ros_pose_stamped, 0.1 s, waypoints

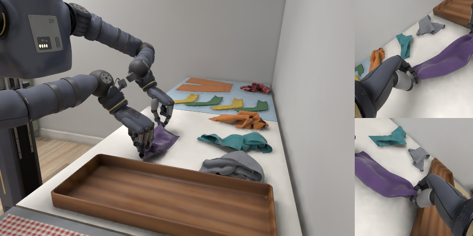R 497 -102 48, 1 5 -100, 100 7 1, 0, tips 16 41 123, 16 56 125, 7 45 63, -10 43 56, -22 42 51. L 485 109 48, 2 -14 -99, -100 0 -2, 0, tips 16 -41 122, 17 -55 123, 6 -45 63, -10 -43 56, -22 -42 51. Base. Camera 781 -744 401, -25 91 -34, 96 28 4
right_pose: {position: {x: 0.4973, y: -0.1016, z: 0.0481}, orientation: {x: -0.682, y: -0.731, z: -0.023, w: 0.015}}
right_gripper: {position: 0.0000}
right_thumb: {thumb_x: 0.0159, thumb_y: 0.0412, thumb_z: 0.1231}
right_index: {index_x: 0.0163, index_y: 0.0564, index_z: 0.1245}
right_middle: {middle_x: 0.0068, middle_y: 0.0448, middle_z: 0.0627}
right_ring: {ring_x: -0.0099, ring_y: 0.0427, ring_z: 0.0556}
right_little: {little_x: -0.0221, little_y: 0.0420, little_z: 0.0510}
left_pose: {position: {x: 0.4852, y: 0.1088, z: 0.0484}, orientation: {x: 0.705, y: -0.705, z: 0.059, w: 0.041}}
left_gripper: {position: 0.0000}
left_thumb: {thumb_x: 0.0162, thumb_y: -0.0405, thumb_z: 0.1222}
left_index: {index_x: 0.0170, index_y: -0.0549, index_z: 0.1234}
left_middle: {middle_x: 0.0063, middle_y: -0.0447, middle_z: 0.0626}
left_ring: {ring_x: -0.0102, ring_y: -0.0428, ring_z: 0.0559}
left_little: {little_x: -0.0220, little_y: -0.0419, little_z: 0.0510}
base: {forward: 0.0000, left: 0.0000, turn_left: 0.000}

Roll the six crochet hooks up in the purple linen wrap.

right_pose: {position: {x: 0.4975, y: -0.1016, z: 0.0469}, orientation: {x: -0.682, y: -0.731, z: -0.023, w: 0.015}}
right_thumb: {thumb_x: 0.0164, thumb_y: 0.0510, thumb_z: 0.1195}
right_index: {index_x: 0.0181, index_y: 0.0452, index_z: 0.1204}
right_middle: {middle_x: 0.0067, middle_y: 0.0437, middle_z: 0.0636}
right_ring: {ring_x: -0.0100, ring_y: 0.0422, ring_z: 0.0558}
right_little: {little_x: -0.0213, little_y: 0.0409, little_z: 0.0522}
left_pose: {position: {x: 0.4848, y: 0.1088, z: 0.0476}, orientation: {x: 0.705, y: -0.705, z: 0.058, w: 0.041}}
left_thumb: {thumb_x: 0.0164, thumb_y: -0.0485, thumb_z: 0.1192}
left_index: {index_x: 0.0181, index_y: -0.0477, index_z: 0.1208}
left_ring: {ring_x: -0.0107, ring_y: -0.0423, ring_z: 0.0564}
left_little: {little_x: -0.0214, little_y: -0.0411, little_z: 0.0512}
base: {forward: 0.0000, left: 0.0000, turn_left: 0.001}
